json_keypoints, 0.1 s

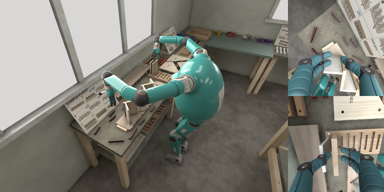R 540 -369 194, 0 -1 -100, -100 0 0, 24, tips 0 -21 146, 12 20 147, -12 20 146. L 466 474 251, -1 1 -100, 80 -60 -1, 22, tips 0 20 145, 12 -19 146, -12 -19 146. Base. Camera -186 1093 1064, 39 -65 -65, -86 -51 -1
{"right": {"points": [539.7, -368.5, 313.6, 561.9, -369.3, 193.6, 518.3, -369.5, 193.5], "thumb": [0.0, -20.8, 145.8], "index": [11.5, 19.9, 146.6], "middle": [-11.5, 20.0, 146.3]}, "left": {"points": [466.8, 473.2, 371.3, 482.8, 461.6, 251.1, 449.1, 486.6, 251.6], "thumb": [0.0, 20.2, 145.3], "index": [11.5, -18.9, 146.2], "middle": [-11.5, -18.9, 146.2]}, "base": [0.0, 0.0, 0.000]}

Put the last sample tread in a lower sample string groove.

{"right": {"points": [539.2, -369.0, 303.3, 561.5, -369.7, 183.4, 517.8, -369.9, 183.2], "thumb": [0.0, -20.7, 145.9], "index": [11.5, 19.1, 146.5], "middle": [-11.5, 19.2, 146.2]}, "left": {"points": [466.7, 473.3, 371.6, 482.9, 461.6, 251.4, 448.8, 486.9, 251.8], "thumb": [0.0, 20.4, 145.4], "index": [11.5, -19.2, 146.3], "middle": [-11.5, -19.2, 146.3]}}
